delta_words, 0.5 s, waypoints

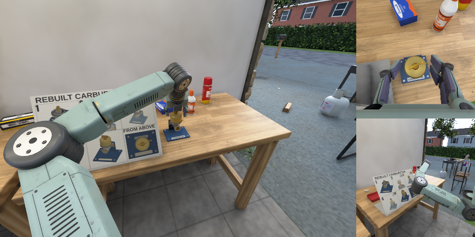R -10 321 582, -3 83 56, 99 -4 12, 70. Base. Head -21 31. Camera 451, 0 52 85, 100 0 0

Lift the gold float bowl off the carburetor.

R left 1 down 13 near 2 tipaway 20 cw 7 tipleft 3
